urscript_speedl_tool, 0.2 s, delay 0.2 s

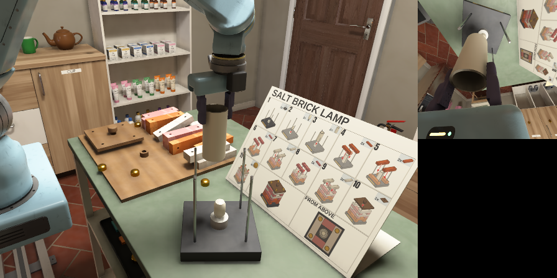R 39 254 609, 0 100 0, 88 0 48, 49. Base. Camera 544, 1 46 89, 100 -2 0

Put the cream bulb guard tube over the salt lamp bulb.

speedl(in_tool([-0.027, -0.007, 0.140, 0.01, 0.02, -0.43]), a=5)
rq_move(104)
set_base([0.000, 0.000, 0.00])
